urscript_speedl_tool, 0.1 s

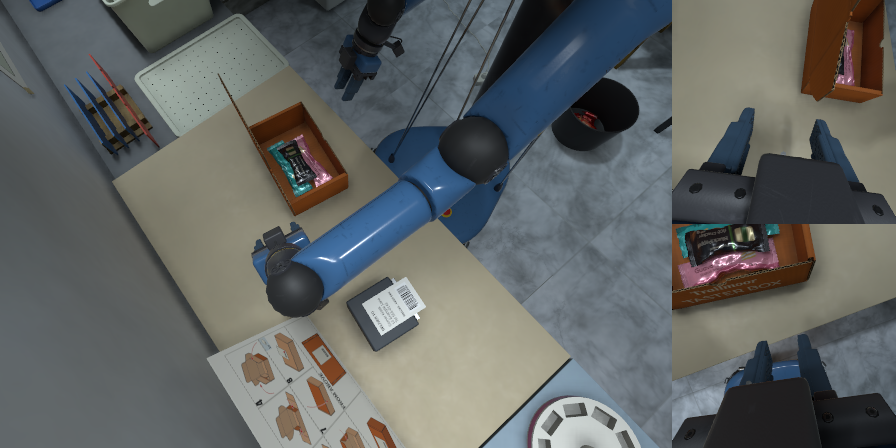R -16 738 612, -40 90 -18, -46 -3 89, 30. L -142 646 196, -29 79 55, 88 -1 47, 62. Base. Camera 1617, -5 94 33, 100 5 0

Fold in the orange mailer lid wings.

speedl(in_tool([0.000, 0.000, 0.000, 0.00, 0.00, 0.00]), a=5) # right
rq_move(174) # right
speedl(in_tool([0.000, 0.000, 0.000, 0.00, 0.00, 0.00]), a=5) # left
rq_move(87) # left
set_base([-0.152, -0.107, 0.03])
